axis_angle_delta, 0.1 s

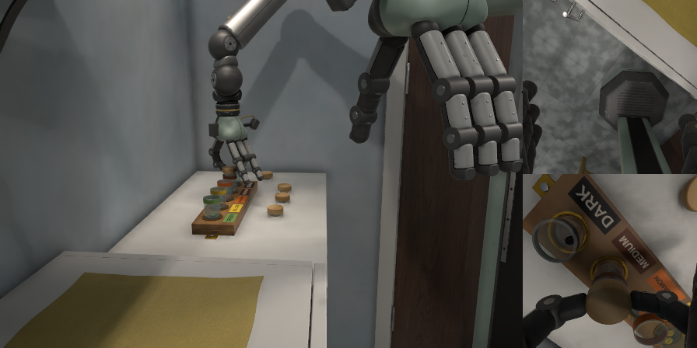R 316 -556 75, 0 0 -100, -35 94 0, 32, tips 0 -27 129, 23 86 142, 0 23 130, -23 86 142. L 433 219 290, 0 0 -100, 0 -100 0, 126, tips 0 76 145, 23 -74 147, 0 -74 147, -23 -74 147. Base. Camera 711 522 360, -40 -88 -25, -91 41 -2

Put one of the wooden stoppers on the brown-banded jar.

right position: 0.0 0.0 -0.2; gripper: 3.3; thumb: 0.0 -0.1 0.0; index: 0.0 0.2 0.0; middle: 0.0 0.0 -0.1; ring: 0.0 0.2 -0.1
left position: 0.0 0.0 0.0; rotation: 0.33 -0.94 -0.04 0.1
base: 0.0 0.0 0.0
